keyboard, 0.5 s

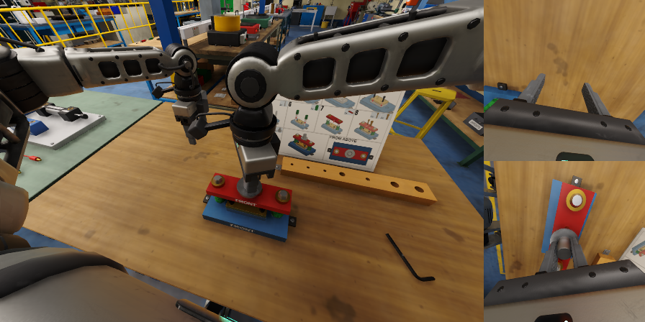R 17 277 209, 0 100 0, -21 0 98, 24. L -142 316 433, 0 100 0, 28 0 96, 72. Base. Head 19 46. Camera 409, 0 72 70, 100 0 0

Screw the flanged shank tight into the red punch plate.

R> q14 z11
